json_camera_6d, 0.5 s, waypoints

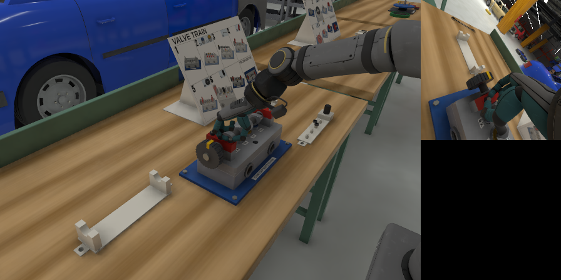R 45 2 734, -3 83 56, -99 -11 11, 3, tips 14 26 90, 16 48 92, 6 37 53. Base. Camera 1388, 3 -83 -56
{"arm": {"position": [0.045, 0.002, 0.734], "rotation": [-0.155, 0.547, -0.822, -0.987, -0.111, 0.112], "gripper": 0.003, "thumb": [0.014, 0.026, 0.090], "index": [0.016, 0.048, 0.092], "middle": [0.006, 0.037, 0.053]}, "base": [0.000, 0.000, 0.000]}

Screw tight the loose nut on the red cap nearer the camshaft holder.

{"arm": {"position": [0.046, 0.004, 0.734], "rotation": [-0.502, 0.471, -0.725, -0.864, -0.300, 0.404], "gripper": 0.000, "thumb": [0.017, 0.042, 0.081], "index": [0.019, 0.032, 0.081], "middle": [0.006, 0.038, 0.053]}, "base": [0.000, 0.000, 0.001]}
